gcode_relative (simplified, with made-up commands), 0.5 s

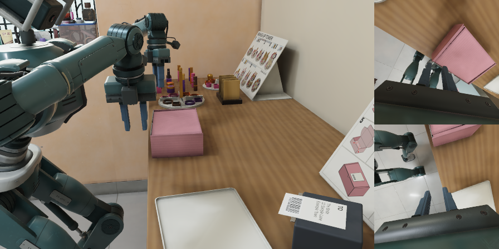R 330 -253 970, 2 17 -99, 100 -6 1, 30. L 394 145 969, -1 -14 -99, 39 -91 12, 26. Base. Camera 386 -1011 1259, 8 93 -36, 99 -10 -3

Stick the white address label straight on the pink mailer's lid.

T2 G91 G1 X0.0 Y0.3 Z0.5
M100 (base) -40.5 -29.3 -0.6
